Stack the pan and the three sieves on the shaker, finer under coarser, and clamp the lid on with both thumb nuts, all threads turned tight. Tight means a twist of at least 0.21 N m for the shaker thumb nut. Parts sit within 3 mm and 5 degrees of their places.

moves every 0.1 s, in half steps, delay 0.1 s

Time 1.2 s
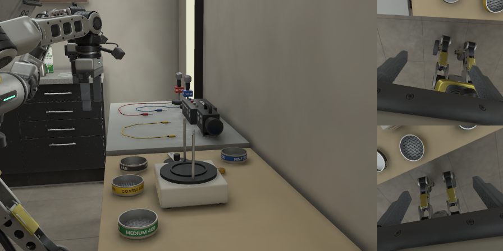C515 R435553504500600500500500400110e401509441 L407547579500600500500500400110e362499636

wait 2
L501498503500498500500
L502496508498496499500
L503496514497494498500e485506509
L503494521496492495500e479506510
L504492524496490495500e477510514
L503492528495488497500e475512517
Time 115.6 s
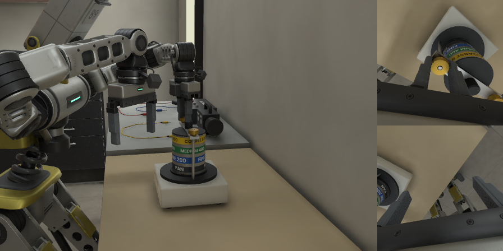C515 R469564462500600500443500418110e424523408 L498575544500600500543500409028e470528610

L501500498498578499500
L499500497498576499500
L500500500500548500490
L500500500500518500500
L500500500500504500504
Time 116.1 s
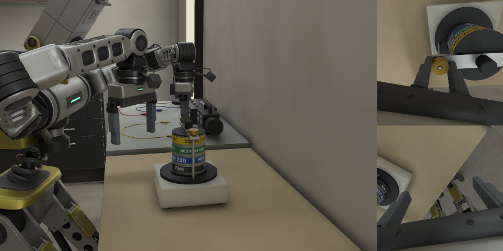C515 R469564462500600500443500418110e424523408 L498575544500600500487500401028e471530610

hold
hold
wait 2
L500500500500500500523
hold
hold
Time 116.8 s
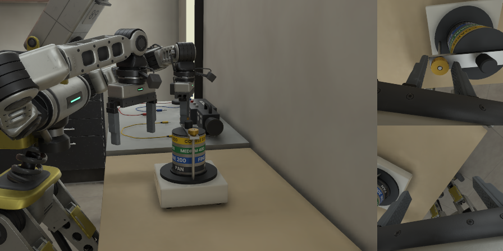C515 R469564462500600500443500418110e424523408 L498575544500600500486500401050e471530610

hold
L500494500
L500480500
L498460511
L495444530
L491450558e470480543
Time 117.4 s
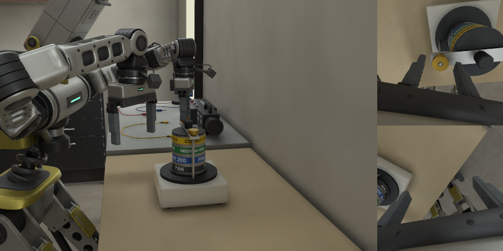C515 R469564462500600500443500418110e424523408 L498570545500600500486500401050e471528610

L487474591
L486494607
L485502605
L488502582
L492500554
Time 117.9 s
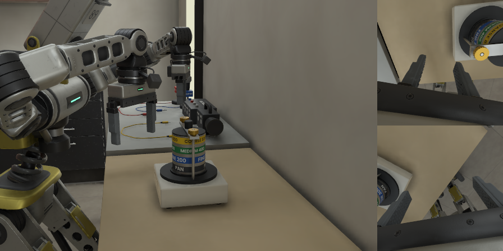C515 R469564463500600500443500418110e424523408 L495564568500600499486499401050e460530628

L496500528
L500500512
hold
hold
hold
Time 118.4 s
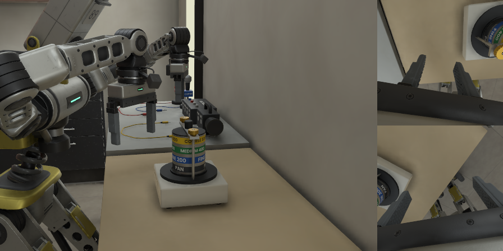C515 R469564462500600500443500418110e424523408 L494564576500600499486499401050e456532633

L502498489500492500500
L502494478500480500500
L505486458500462500500e516474472
L507480440500446500500
L509476427500434500500
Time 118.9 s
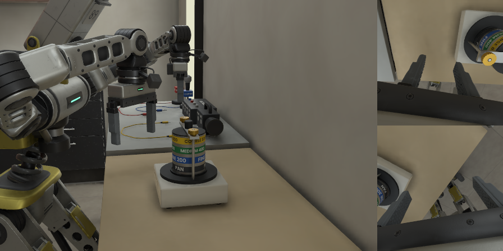C515 R469564463500600500443500418110e424523408 L495561569500600500507500400050e458529629

L510474421500426500500
L511474419500424500500
L510476421498424499500e519460434
L508494436498428499500e511470450
L506512457498434499500e507486467
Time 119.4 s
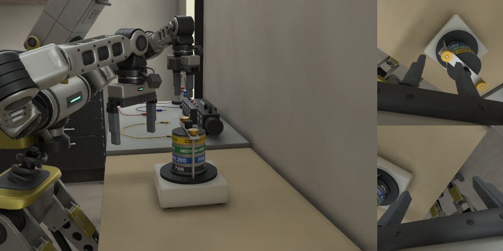C515 R469564462500600500443500418110e424523408 L497555548501600500569499428050e465519612

L504522479499452502500e504498486
L502520494500472500500
L500514500498488499500
hold
L499500502500500500500
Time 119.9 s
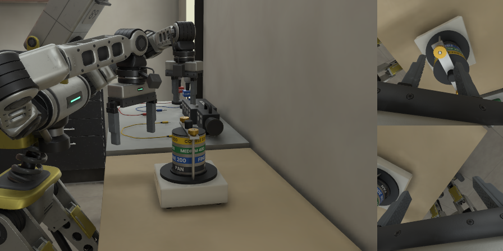C515 R469564462500600500443500418110e424523408 L498559544500600499588499453050e466517608

hold
L500502500
L501514498
L501532498
L500550500
L498562499
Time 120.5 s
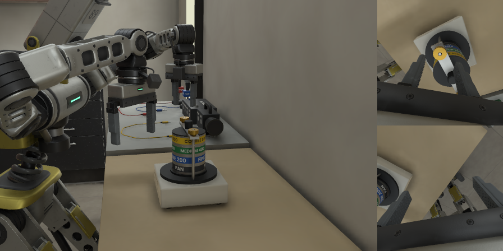C515 R469564462500600500443500418110e424523408 L498563544500600500588499453050e467519608

L500554500
L500538500
L500520500
hold
hold
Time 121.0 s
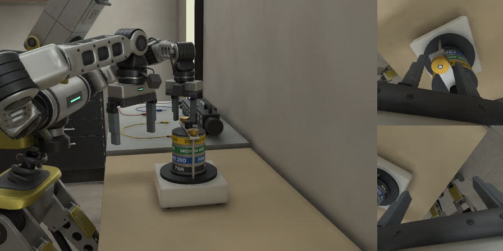C515 R469564462500600500443500418110e424523408 L498575544500600499588500453050e469524610

L500500500500500500473
hold
hold
L500500500500500500492
L500500500500502500500
L500500500500516500500
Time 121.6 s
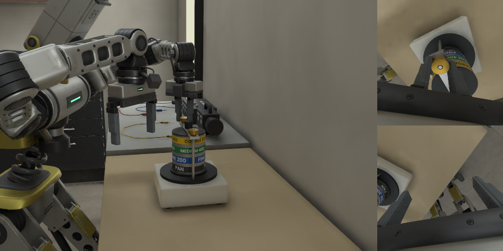C515 R469564462500600500443500418110e424523408 L498575544500600500588500453028e469524610

L500500500500530500500
L500500500500536500500
L500500500500538500500
L500500500500534500504
L500500500500532500500e500500500
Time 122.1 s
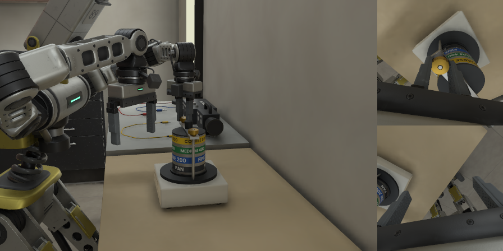C515 R469564462500600500443500418110e424523408 L498575544500600500574500433027e469525610

L500500500500526500500
L501500498500522500500
L501500498500518500500
L500500500499514497500
hold
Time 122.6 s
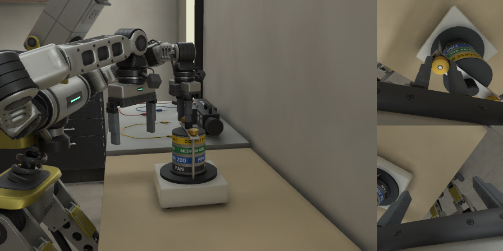C515 R469564462500600500443500418110e424523408 L498575544500600500558500419027e470526610

L500500500500504500500
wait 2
L501500498500502500490
hold
L500500500500514500500
L500500500500536500500
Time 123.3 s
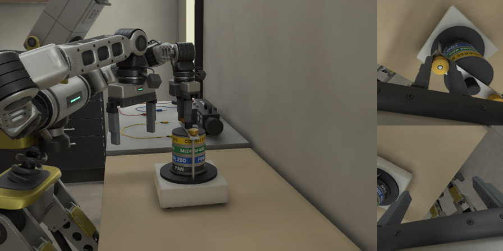C515 R469564463500600500443500418110e424523408 L498575544500600500555499417027e470526610

L500500500500552500500
L501500498500558500500
L501500498500556500500
L499500497500552500500e500502500
L498500499500546500500
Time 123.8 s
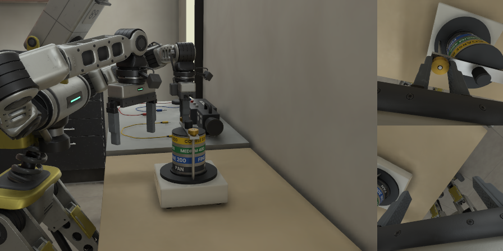C515 R469564463500600500443500418110e424523408 L498575544500600500518500402028e471528610

L501500498500538500500
L501500498498528499500
L501500498498524499500
L499500497500520500500
L499500497500516500500
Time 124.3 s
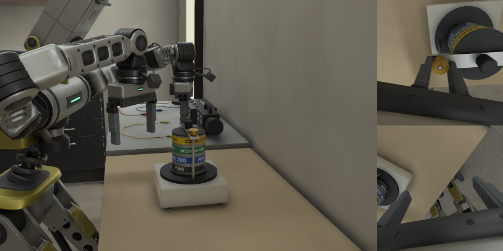C515 R469564462500600500443500418110e424523408 L498575544500600499487499401027e471529610

L499500497500512500500
hold
hold
L499500497498504499523
hold
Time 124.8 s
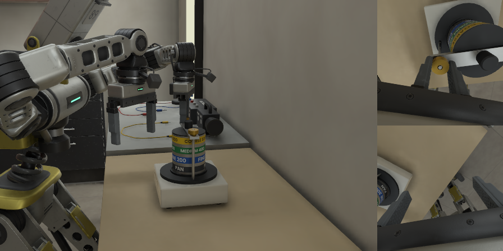C515 R469564463500600500443500418110e424523408 L498575544500600500480500402027e471529610

L500500500
hold
L499498502
L500486500
L500472504
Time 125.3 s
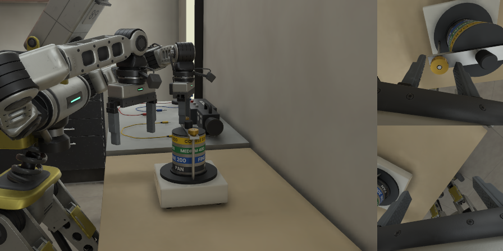C515 R469564462500600500443500418110e424523408 L498575544500600499479499402050e471530610

L497452519
L494442543
L491460577e466490557
L488486604e455506578
L486500607e451518580
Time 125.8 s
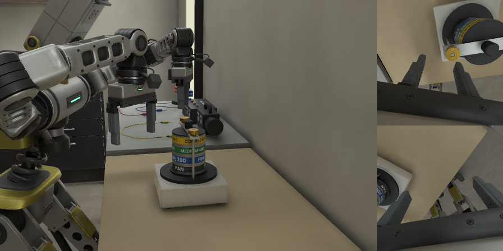C515 R469564462500600500443500418110e424523408 L497564553501600499479499402050e466526617

L486502596e452520567
L490500567
L495500542
L499500521
hold
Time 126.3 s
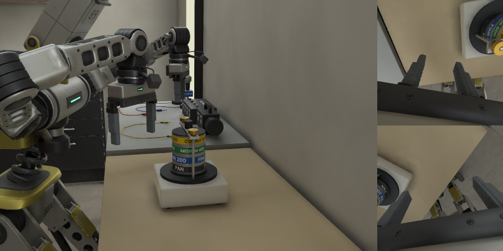C515 R469564462500600500443500418110e424523408 L494564575500600499479499402050e455530633

hold
hold
hold
hold
hold
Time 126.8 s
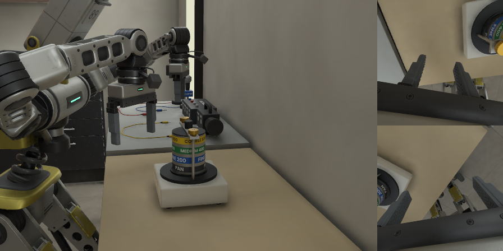C515 R469564462500600500443500418110e424523408 L494564576500600499479499402050e455531633

hold
hold
hold
hold
hold
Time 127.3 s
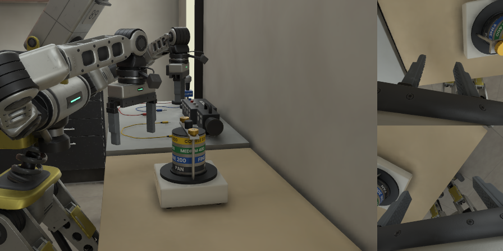C515 R469564462500600500443500418110e424523408 L494564576500600499479499402050e455531633

done
